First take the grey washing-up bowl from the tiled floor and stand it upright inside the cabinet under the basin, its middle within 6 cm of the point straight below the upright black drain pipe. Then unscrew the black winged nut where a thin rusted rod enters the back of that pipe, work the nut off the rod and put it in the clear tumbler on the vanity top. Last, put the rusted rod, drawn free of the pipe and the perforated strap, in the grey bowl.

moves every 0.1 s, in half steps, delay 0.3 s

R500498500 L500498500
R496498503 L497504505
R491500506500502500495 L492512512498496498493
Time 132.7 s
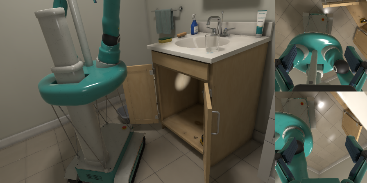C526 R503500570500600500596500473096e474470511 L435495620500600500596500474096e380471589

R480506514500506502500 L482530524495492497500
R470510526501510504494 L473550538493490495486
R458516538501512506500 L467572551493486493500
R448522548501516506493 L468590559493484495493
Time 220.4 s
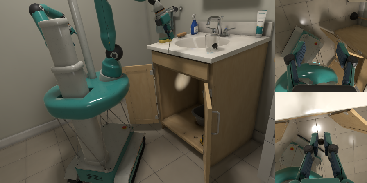C526 R541558533534594502538488408012e452486525 L356564661529595514590468530065e330493583

R500502498 L500500500
R500508498e498510500 L500506500e500510500
R500514500e498518500 L500514500e500518500
R500518500e498526500 L500522500e500524500
R500524500e498530500 L500526500e500528500
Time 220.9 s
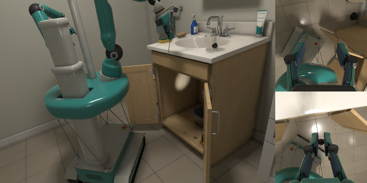C526 R541559533534594502538488408012e452487525 L356565661529595514590468530065e330494583

R500534500e498536500 L500532498e500536500
R500540500e500540500 L500538498e500540500
R500544498e500542500 L500544500e500542500
R500550498e500542502 L500550500e500544502
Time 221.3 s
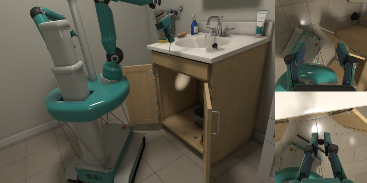C526 R541566533534594502538488408012e452493525 L356572661529595514590468530065e330500583

R500550500e502542502 L500550500e500544502
R500542500e500542500 L500542500e500542500
R500538500e500542500 L500540500e500542500
R500538500e498542500 L500540500e500542500
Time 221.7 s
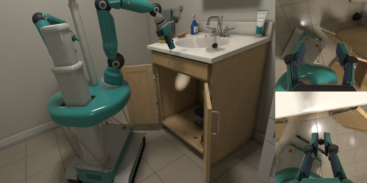C526 R541577533534594502538488408012e452503525 L356583661529595514590468530065e330509584

R500540500e500542500 L500540500e500542500
R500538500e498542500 L500536498e500542500
R500538500e498542500 L500538498e500542500
R500540500e500542500 L500540500e500542500
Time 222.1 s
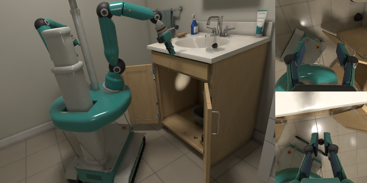C526 R541585533534594502538488408012e452512525 L356591661529595514590468530065e330519584

R500540500e500542500 L500540500e500542500
R500540500e500542500 L500542500e500542500
R500538498e498542500 L500540500e500542500
R500538498e498542500 L500538500e500542500
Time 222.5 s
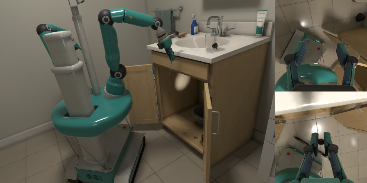C526 R541594533534594502538488408012e452521525 L356600661529595514590468530065e330528583

R500540500e500542500 L500540500e500542500
R500542500e500542500 L500540500e500542500
R500540500e500542500 L500540500e500542500
R500538500e498542500 L500538498e500542500
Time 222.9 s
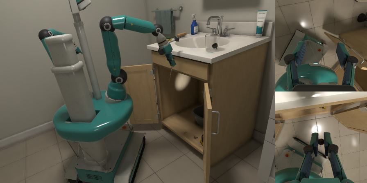C526 R541604533534594502538488408012e452530525 L356610661529595514590468530065e330537584

R500540500e500542500 L500540498e500542500
R500540500e500542500 L500540500e500542500
R500538500e498542500 L500538500e500542500
R500540500e500542500 L500540500e500542500
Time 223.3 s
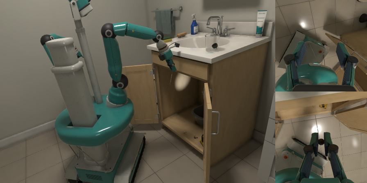C526 R541613533534594502538488408012e452539525 L356619661529595514590468530065e330546583

R500540498e498542500 L500540500e500542500
R500542498e500542500 L500542500e500542500
R500538500e498542500 L498538500e500542500
R500540500e500542500 L500540500e500542500
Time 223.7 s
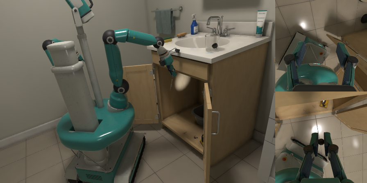C526 R541621533534594502538488408012e452548525 L356627661529595514590468530065e330555584

R500540500e500542500 L500540500e500542500
R500540500e500542500 L500540500e500542500
R500540500e500542500 L500538498e500542500
R500538500e498542500 L500538498e500542500
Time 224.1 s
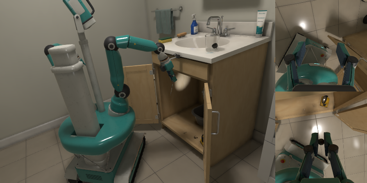C526 R541631533534594502538488408012e452557525 L356637661529595514590468530065e330564584

R500540500e498542500 L500540500e500542500
R500540500e498542500 L500540500e500542500
R500540500e498542500 L500540500e500542500
R500538498e498542500 L500538500e500542500
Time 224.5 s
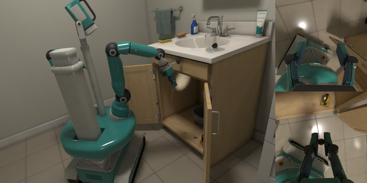C526 R541639533534594502538488408012e452566525 L356645661529595514590468530065e330573583

R500538500e498542500 L500540500e500542500
R500538500e500542500 L500540500e500542500
R500538500e498542500 L500536500e500542500
R500534500e498542500 L500532500e500542498
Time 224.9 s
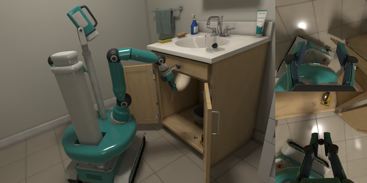C526 R541648533534594502538488408012e452575525 L356654661529595514590468530065e330582583

R500526500e496540499 L500526500e500540498
R500518500e498530500 L500520500e500528498
R500514498e500516500 L500512500e500516500
R500508500e500506500 L500506500e500508500
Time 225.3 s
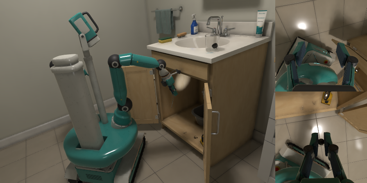C526 R541656533534594502538488408012e452584525 L356662661529595514590468530065e330591583

hold
hold
hold
R502504500496496499500
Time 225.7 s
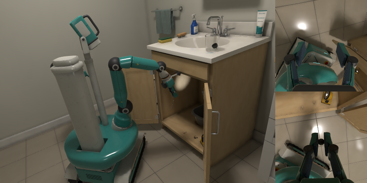C526 R541658533534594502538488408012e451587525 L356664661529595514590468530065e330593583

R507512503491492498500
R513522506483486497500
R518532509477480494500
R521540512470474493500
R523544516468468490500
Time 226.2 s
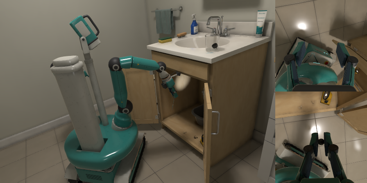C526 R542660533535594500542484411012e454587524 L356664661529595514590468530065e330593583

R526544520467466488500
R526542520467466488500
R528540521468468490500
R531538523470466489500
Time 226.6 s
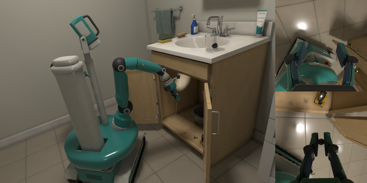C526 R547669536542590487557463427012e462588521 L356664661529595514590468530065e330593583

R533538524470466489500
R533538526470466489500
R536538530470466489500
R536538530469464488500
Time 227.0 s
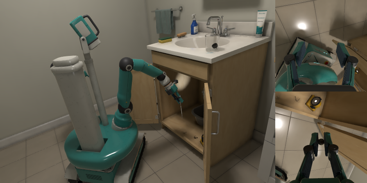C526 R553678541553582478569444454012e473589524 L356664661529595514590468530065e330593583

R539540533469464486500
R541540535471462485500
R544544537471462485500
R548548540473460485500
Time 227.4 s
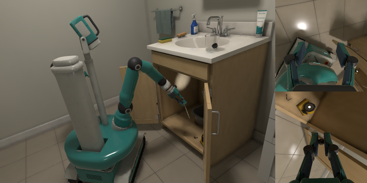C526 R562688549567570476571430491012e486594531 L356664661529595514590468530065e330593583

R554554549472458483500
R561560554474458482500
R569566562479464484500
R574568567481470487500
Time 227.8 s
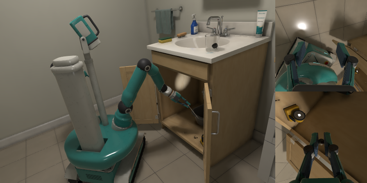C526 R570698556578560482563425522012e502603540 L356664661529595514590468530065e330593583

R577568571486480492500
R577564573489490496500
R574554580494498501500
R571544584497502507500
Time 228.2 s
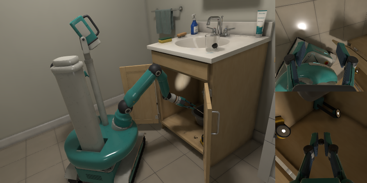C526 R585712570586550494547425547012e517620551 L356664661529595514590468530065e330593583

R561528586503504514500
R549512584508504519500
R532490573515502524500
R519480559519500525500
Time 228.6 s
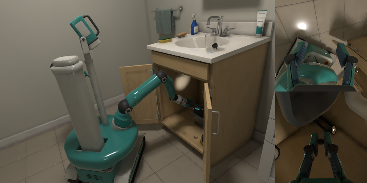C526 R601725590584554493549429550012e523636563 L356664661529595514590468530065e330593583

R509472545521496525500
R502478532521494525500
R508496519515496515500
R514522508507498507500
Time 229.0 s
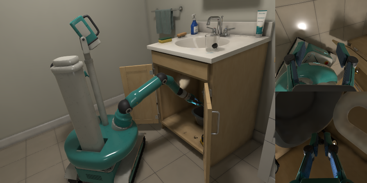C526 R606723604573568501562433542012e522637566 L356664661529595514590468530065e330593583

R515538503
R516538501
R516540501
R516540501
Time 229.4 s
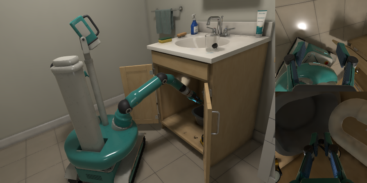C526 R608726607568573507566435538012e524641566 L356664661529595514590468530065e330593583

R514538501
R514538501
R516538501
R516540501
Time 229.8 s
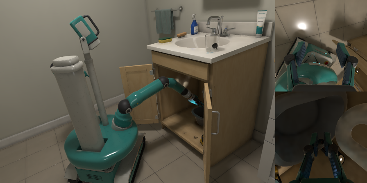C526 R611734607568573507566435538012e526650568 L356664661529595514590468530065e330593583

R516540501
R514538501
R514532501
R513528502
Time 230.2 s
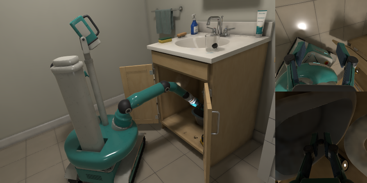C526 R615745607568573507566435539012e528660569 L356664661529595514590468530065e330593583

R508520500
R506510501
R502502500
hold
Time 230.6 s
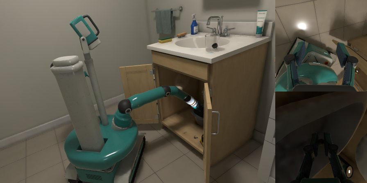C526 R617751608568573507566435538012e528669570 L356664661529595514590468530065e330593583

hold
hold
hold
hold
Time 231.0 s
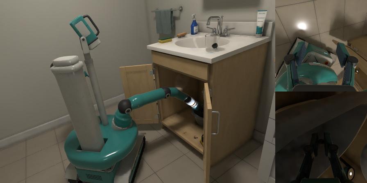C526 R618752608568573507566435538012e528670570 L356664661529595514590468530065e330593583

R500496502
hold
hold
hold
R500498500500500500524
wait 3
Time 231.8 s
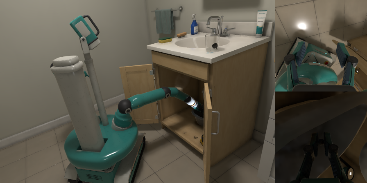C526 R618752608568573507566435538012e528670570 L356664661529595514590468530065e330593583

hold
hold
hold
hold
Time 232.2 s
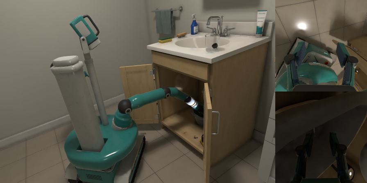C526 R618752608568573507566435539036e528670570 L356664661529595514590468530065e330593583

hold
R498490498
R494478499
R487460498
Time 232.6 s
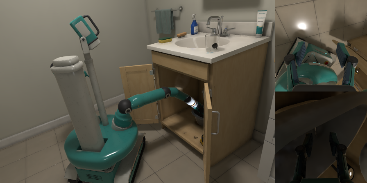C526 R618752608568573507566435539036e528670570 L356664661529595514590468530065e330593583

R479446498
R475430497
R471422497
R471424489500500500500
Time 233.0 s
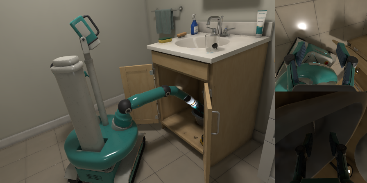C526 R615745607568573507566435539036e528660569 L356664661529595514590468530065e330593583

R475438476498500498500
R488474447495498497500
R497506421493498497500
R500522404493498497500
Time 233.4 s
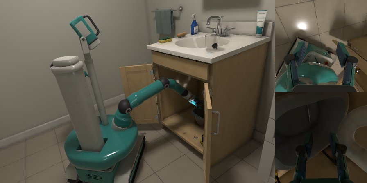C526 R610731606569572507565435539036e525643566 L356664661529595514590468530065e330593583

R494518403493496497500
R479518402494496499500
R464514407494496501500
R442508419494498503500
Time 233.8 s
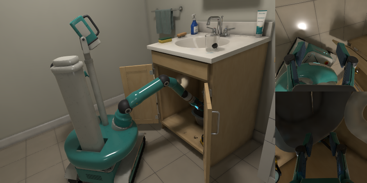C526 R609732589570571505563435543036e527639556 L356664661529595514590468530065e330593583

R420502434496498503500
R404490457
R397476481502502502500
R400460509507504503500
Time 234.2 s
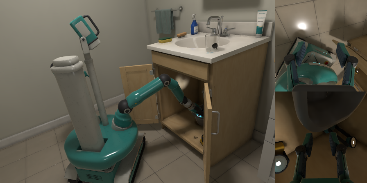C526 R599735570569572504562437547036e525631547 L356664661529595514590468530065e330593583

R409448527509504502500
R426446538509504502500
R445452541509506502500
R466466533
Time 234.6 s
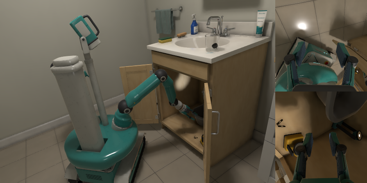C526 R578729568569573506564437544036e517619545 L356664661529595514590468530065e330593583

R482478522504502501500
R492488510
hold
hold
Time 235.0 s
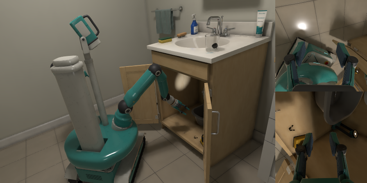C526 R567721575568573507565435539036e511612547 L356664661529595514590468530065e330593583

hold
R500498500
hold
hold
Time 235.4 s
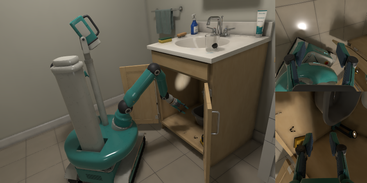C526 R566720576568573508566435538036e511611547 L356664661529595514590468530065e330593583

hold
hold
hold
hold
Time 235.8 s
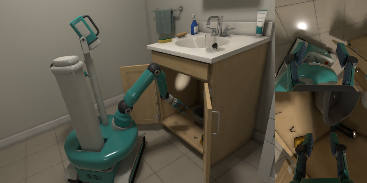C526 R566720576568573508566435538036e511611547 L356664661529595514590468530065e330593583

hold
hold
hold
hold
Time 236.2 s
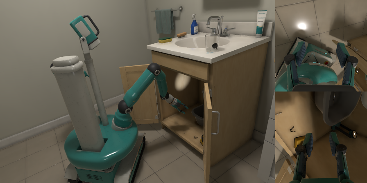C526 R566720576568573508566435538036e511611547 L356664661529595514590468530065e330593583

done
